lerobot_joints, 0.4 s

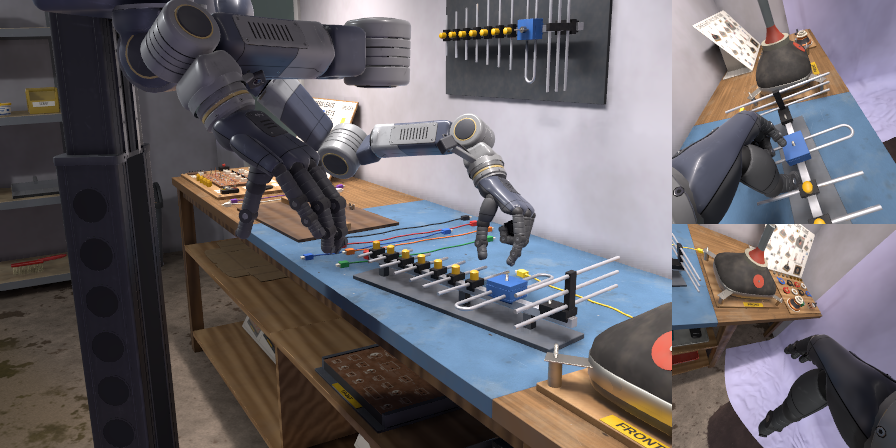R joints 5 88 86 124 -55 -105 -103, 291 -461 263, 0 0 -100, 94 -34 -1, 96, tips 15 -12 123, 21 106 124, 4 106 125, -13 107 122, -28 104 102. L joints 7 49 -45 58 60 -61 -13, 577 -53 111, -21 -26 -94, -72 69 -3, 26, tips 15 -18 124, 15 -74 126, 7 -44 74, -10 -41 66, -21 -40 60. Torso joints 581. Base. Camera 412 -1166 452, -9 96 -24, 100 9 -4
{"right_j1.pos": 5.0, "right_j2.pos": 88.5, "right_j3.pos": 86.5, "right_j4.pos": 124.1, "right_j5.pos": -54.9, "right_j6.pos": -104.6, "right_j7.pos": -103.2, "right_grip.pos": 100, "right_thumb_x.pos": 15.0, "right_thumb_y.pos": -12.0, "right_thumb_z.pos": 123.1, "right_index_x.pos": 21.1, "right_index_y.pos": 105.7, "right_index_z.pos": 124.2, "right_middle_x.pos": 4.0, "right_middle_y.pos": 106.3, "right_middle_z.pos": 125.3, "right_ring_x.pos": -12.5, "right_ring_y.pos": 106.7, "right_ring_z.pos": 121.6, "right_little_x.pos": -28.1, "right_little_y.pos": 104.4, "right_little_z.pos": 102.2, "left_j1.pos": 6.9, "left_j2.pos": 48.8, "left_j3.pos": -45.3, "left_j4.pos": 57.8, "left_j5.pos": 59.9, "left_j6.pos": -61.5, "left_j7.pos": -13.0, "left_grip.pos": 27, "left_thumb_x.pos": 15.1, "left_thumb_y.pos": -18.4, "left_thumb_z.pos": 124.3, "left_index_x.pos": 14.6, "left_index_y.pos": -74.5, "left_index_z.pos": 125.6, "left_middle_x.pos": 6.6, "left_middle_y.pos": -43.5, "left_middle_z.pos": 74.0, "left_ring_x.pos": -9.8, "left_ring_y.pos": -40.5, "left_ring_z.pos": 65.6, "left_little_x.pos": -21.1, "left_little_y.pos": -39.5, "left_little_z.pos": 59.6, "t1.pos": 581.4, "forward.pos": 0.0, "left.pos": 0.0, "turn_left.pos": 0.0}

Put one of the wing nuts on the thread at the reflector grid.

{"right_j1.pos": 4.9, "right_j2.pos": 88.5, "right_j3.pos": 86.4, "right_j4.pos": 124.1, "right_j5.pos": -54.9, "right_j6.pos": -104.5, "right_j7.pos": -103.1, "right_grip.pos": 100, "right_thumb_x.pos": 14.9, "right_thumb_y.pos": -12.0, "right_thumb_z.pos": 123.1, "right_index_x.pos": 21.1, "right_index_y.pos": 105.6, "right_index_z.pos": 124.3, "right_middle_x.pos": 3.9, "right_middle_y.pos": 106.3, "right_middle_z.pos": 125.3, "right_ring_x.pos": -12.6, "right_ring_y.pos": 106.7, "right_ring_z.pos": 121.6, "right_little_x.pos": -28.2, "right_little_y.pos": 104.3, "right_little_z.pos": 102.2, "left_j1.pos": 26.0, "left_j2.pos": 36.1, "left_j3.pos": -47.8, "left_j4.pos": 79.6, "left_j5.pos": 50.2, "left_j6.pos": -68.2, "left_j7.pos": -7.1, "left_grip.pos": 6, "left_thumb_x.pos": 15.0, "left_thumb_y.pos": -32.2, "left_thumb_z.pos": 124.3, "left_index_x.pos": 15.6, "left_index_y.pos": -61.5, "left_index_z.pos": 125.6, "left_middle_x.pos": 6.6, "left_middle_y.pos": -43.9, "left_middle_z.pos": 73.5, "left_ring_x.pos": -9.8, "left_ring_y.pos": -40.6, "left_ring_z.pos": 65.2, "left_little_x.pos": -20.8, "left_little_y.pos": -39.5, "left_little_z.pos": 59.6, "t1.pos": 581.2, "forward.pos": 0.0, "left.pos": 0.0, "turn_left.pos": 0.0}
